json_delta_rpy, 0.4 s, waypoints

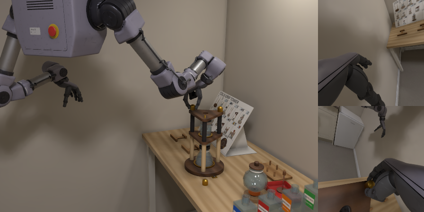R 493 -323 304, 0 0 -100, -9 100 0, 18, tips 14 31 124, 22 63 125, 5 64 125, -12 42 56, -28 40 51. L 333 306 291, 0 -1 -100, -100 0 0, 96, tips 15 12 123, 26 -105 124, 5 -106 125, -16 -106 122, -40 -102 103. Base. Camera -827 -835 706, 85 45 -27, 47 -88 -1

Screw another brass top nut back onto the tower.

{"right": {"position": {"x": -0.5, "y": 2.0, "z": -0.5}, "rotation": {"roll": -0.3, "pitch": -0.5, "yaw": -48.4}, "grip": 0.03, "thumb": {"thumb_x": 2.2, "thumb_y": 14.7, "thumb_z": -5.3}, "index": {"index_x": -0.9, "index_y": -8.6, "index_z": -3.3}, "middle": {"middle_x": 0.0, "middle_y": -7.0, "middle_z": -2.5}, "ring": {"ring_x": 0.1, "ring_y": 0.0, "ring_z": -0.1}, "little": {"little_x": 0.2, "little_y": 0.1, "little_z": -0.1}}, "left": {"position": {"x": -0.4, "y": -0.1, "z": -0.1}}, "base": {"forward": 0.0, "left": 0.1, "turn_left": 0.0}}
